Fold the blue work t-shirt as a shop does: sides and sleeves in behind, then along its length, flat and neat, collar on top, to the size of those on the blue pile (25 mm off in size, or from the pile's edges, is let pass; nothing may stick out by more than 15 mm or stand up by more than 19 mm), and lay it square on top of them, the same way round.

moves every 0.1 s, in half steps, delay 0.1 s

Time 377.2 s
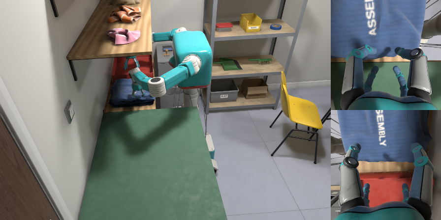C538 R419740700502594466426524562126t500428623i572500623m500572623r428500623e453709778 L436752625499593537567473569055t500534623i535500623m500465623r466500623e477692547

L461504475528500503500
L463504479528498503500
L466506487526498503500
L470512493522500503500
L476518497520500503500
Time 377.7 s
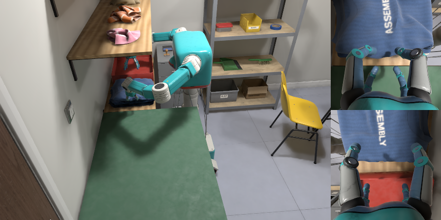C538 R419740700502594466426524562126t500428623i572500623m500572623r428500623e453709778 L426754621497580560568457560055t500534623i535500623m500465623r465500623e483700543

L480524497516500501500
L484526499512500500500
L488522502510500502500
L494514502
L498504500502500500500
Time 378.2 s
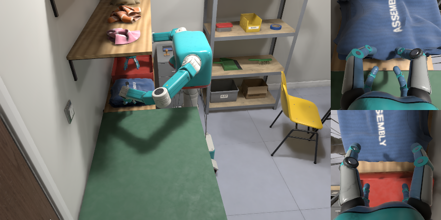C538 R419740701502594466426524562126t500428623i572500623m500572623r428500623e453709778 L420761621497571570568450554055t500534623i535500623m500465623r465500623e482709545

hold
hold
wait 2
L502494504
L502492506
L502490508500498500500
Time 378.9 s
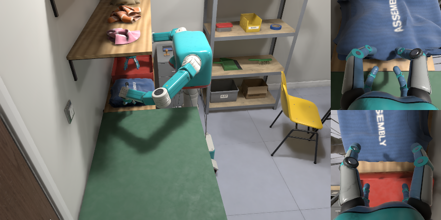C538 R419740701502594466426524562126t500428623i572500623m500572623r428500623e453709778 L420761621497571570568450554055t500534623i535500623m500465623r465500623e482710545

L502492510
L502494510
L500496510
L500496510
L500496512
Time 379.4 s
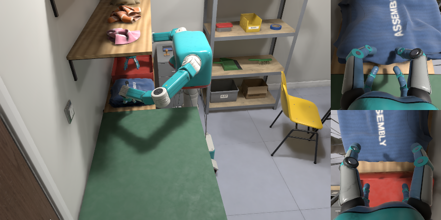C538 R419740701502594466426524562126t500428623i572500623m500572623r428500623e453709778 L420760624496571570568450554055t500534623i535500623m500465623r465500623e481709546

L502496512
L502496510e492490504
L502496512e492490504
L502496512e496500504
L502496512
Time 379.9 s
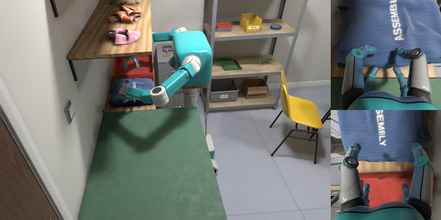C538 R419740701502594466426524562126t500428623i572500623m500572623r428500623e453709778 L420760627496571570568450554055t500534623i535500623m500465623r465500623e479708547

L502496510
L500496512
L500496512
L502496510
L502496506
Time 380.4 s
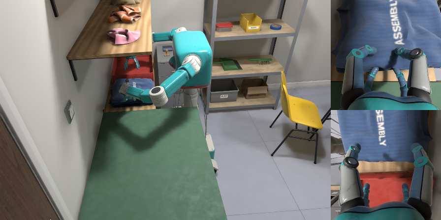C538 R419740701502594466426524562126t500428623i572500623m500572623r428500623e453709778 L420760630496571570567450554055t500534623i535500623m500465623r465500623e478709548

L502496504
hold
hold
hold
L502496494
L503496484
